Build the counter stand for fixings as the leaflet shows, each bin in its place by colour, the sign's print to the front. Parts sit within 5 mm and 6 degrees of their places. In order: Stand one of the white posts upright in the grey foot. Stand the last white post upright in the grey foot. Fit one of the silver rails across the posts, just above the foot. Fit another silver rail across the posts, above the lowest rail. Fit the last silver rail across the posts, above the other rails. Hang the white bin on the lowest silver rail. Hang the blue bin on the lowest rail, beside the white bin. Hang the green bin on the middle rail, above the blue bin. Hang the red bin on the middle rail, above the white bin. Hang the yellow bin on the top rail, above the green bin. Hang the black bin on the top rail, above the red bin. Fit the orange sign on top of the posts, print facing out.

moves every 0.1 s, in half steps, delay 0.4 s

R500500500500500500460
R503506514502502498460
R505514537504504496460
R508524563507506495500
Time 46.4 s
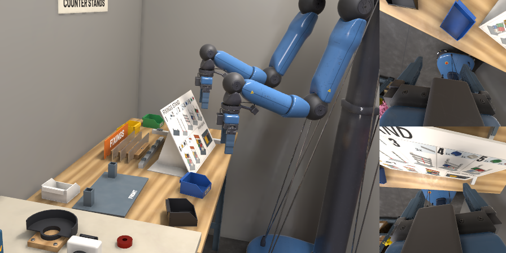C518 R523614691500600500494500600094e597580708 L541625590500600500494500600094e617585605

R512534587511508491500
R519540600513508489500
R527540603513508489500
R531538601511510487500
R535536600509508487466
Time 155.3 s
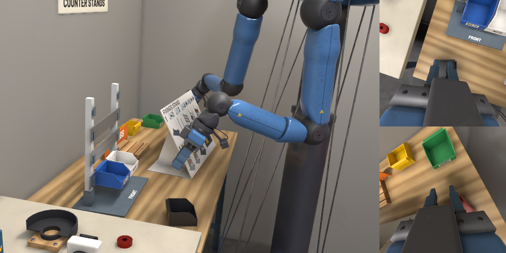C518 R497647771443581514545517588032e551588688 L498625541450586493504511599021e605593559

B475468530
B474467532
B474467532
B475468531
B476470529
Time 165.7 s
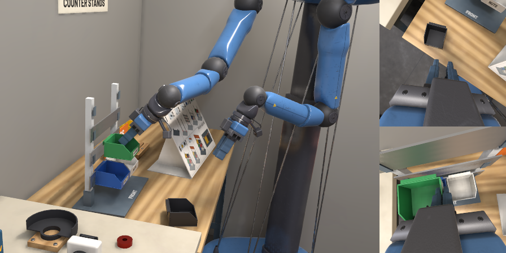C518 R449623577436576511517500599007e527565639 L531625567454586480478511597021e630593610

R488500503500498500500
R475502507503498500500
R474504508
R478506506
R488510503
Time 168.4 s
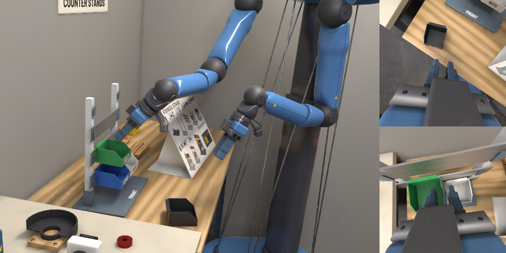C518 R448616579437577512517499599032e527566640 L531625567454586480478511597021e630593610

R528554612506522467500
R531554611505520469500
R528550612505520469500
R515540612502522474500
R503530616496524478500
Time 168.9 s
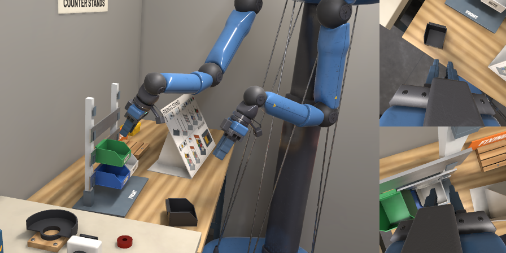C518 R450623605460587527536487593032e524572649 L531625567454586480478511597021e630593610

R482514613492526487500
R465500610490526497500
R460492610488524503500
R460490610488524506500
R466490611491522506500
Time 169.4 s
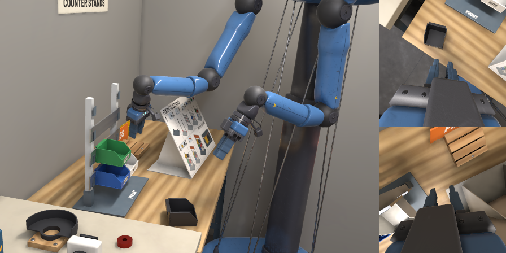C518 R454635639490594531552478583032e524581668 L531625567454586480478511597021e630593610

R474490614492518504500
R480490616493518507500
R487492617493518507500
R494490617495518506500
R502490617495518506500
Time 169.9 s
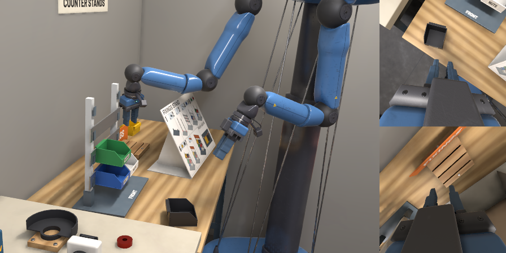C518 R444632670493597523569489571032e523584683 L531625567454586480478511597021e630593610

R509490617494518508500
R514492617497518508500
R523494615498518506500
R530498615498518506500
R540504613496518505500
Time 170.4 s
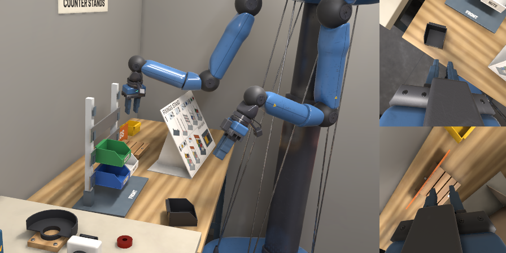C518 R443630703489598517581498559032e528587695 L531625567454586480478511597021e630593610

R547508608498518503500
R557512603499518502500
R563514600499520502500
R570518595497520500500
R576520589497520500500
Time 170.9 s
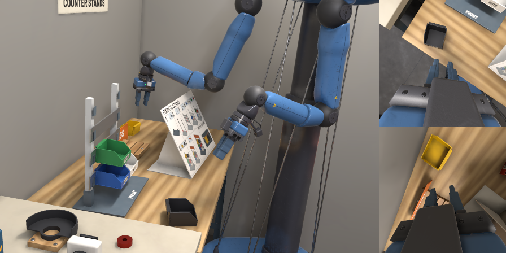C518 R452630735487598516590504544032e535589703 L531625567454586480478511597021e630593610

R583526580496520499500
R590534570494520498500
R596546552492518497500
R598556531490516493500
R596562508487514491500
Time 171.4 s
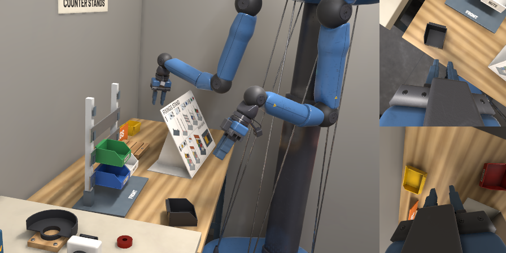C518 R470635759489598515596506527032e542590707 L531625567454586480478511597021e630593610

R590566491487512491500
R572556483489508492500
R549540484490506493500
R526520492
R508506496
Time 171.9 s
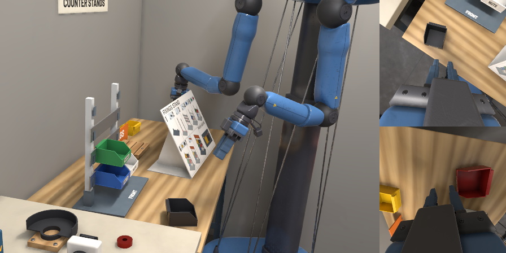C518 R499652768497600504599503510032e553592704 L531625567454586480478511597021e630593610

hold
hold
R500518500
R503538500
R503548500
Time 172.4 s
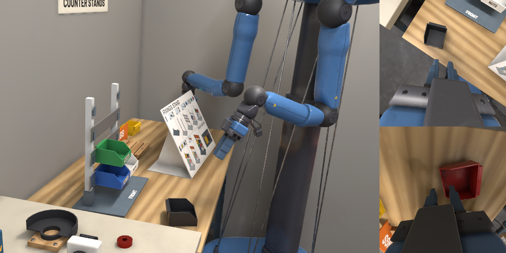C518 R506657765500600500600500508032e555593702 L531625567454586480478511597021e630593610

R500548500500498500490
R500542500
R500534500500500500500
R500520500
hold
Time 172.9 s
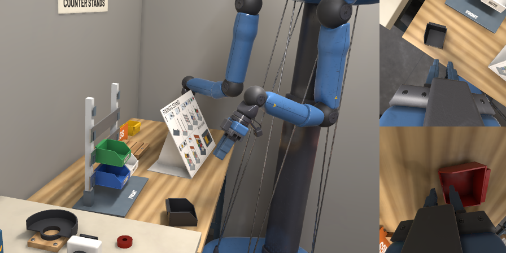C518 R506667765500600500600500508032e554593703 L531625567454586480478511597021e630593610

hold
R500498500500500500478
hold
R500500500
hold
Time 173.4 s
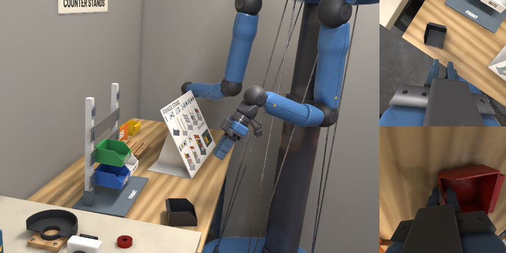C518 R506672765500600500600500508022e553592704 L531625567454586480478511597021e630593610

R500498500
R500482500
R500464500
R500450500
R500444500
R500450500
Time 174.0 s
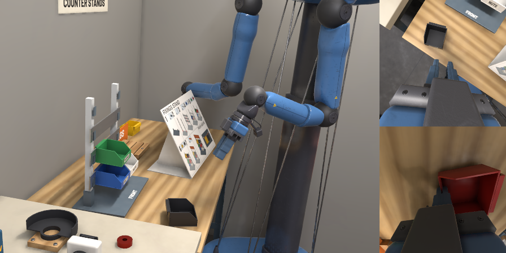C518 R506671765500600500600500508002e554592704 L531625567454586480478511597021e630593610

R500464500
R500482500
hold
hold
R478482499502494504500
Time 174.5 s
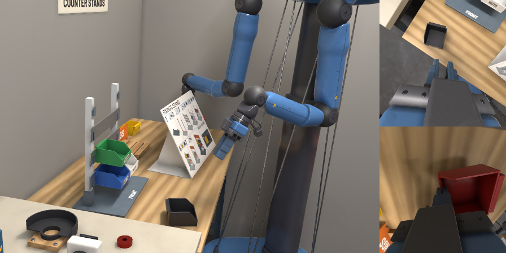C518 R506658765500600500600500508002e555593702 L531625567454586480478511597021e630593610

R452460498505488506500
R427442492509480509500
R410434482509474511500
R406438459506468512500
R410450437501464508500
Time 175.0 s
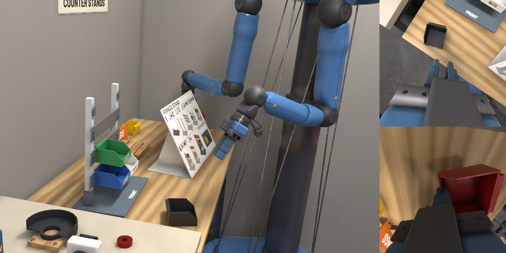C518 R502654765498600501599502511002e554593703 L531625567454586480478511597021e630593610

R419464417499462504500
R427476403496460502500
R437486393494458498500
R445488389494458498500
R453490384494456498500
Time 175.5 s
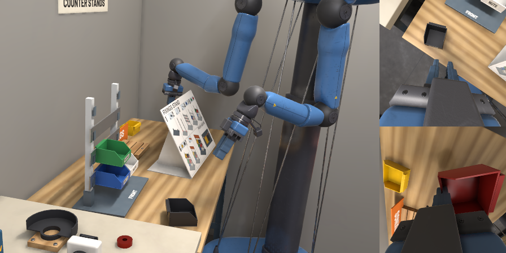C518 R481640756489599505593508536002e549592704 L531625567454586480478511597021e630593610

R458492384495456496500
R465492381494456495500
R470494377494454495500
R479496376495454494500
R486498376495454494500
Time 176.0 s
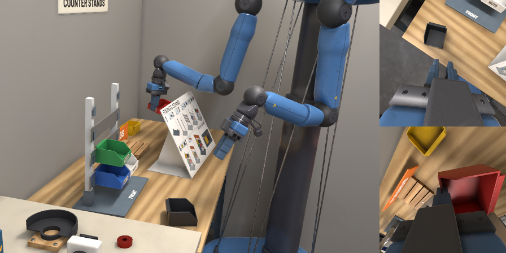C518 R462635723490599496569510572002e542591701 L531625567454586480478511597021e630593610

R491498375494452495500
R496496376495452496500
R500494377496452495500
R507494377495452494500
R515494377494452495500
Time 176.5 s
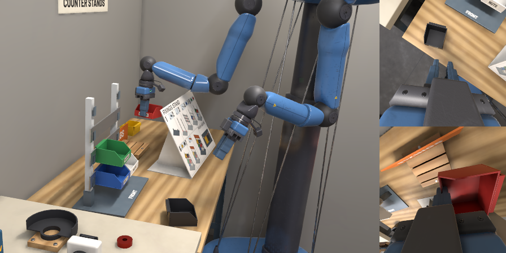C518 R456633693497599490536510593002e536590696 L531625567454586480478511597021e630593610

R520494376494450495500
R528492379495450494500
R536490383493450493500
R542490384493450493500
R549490388494448491500
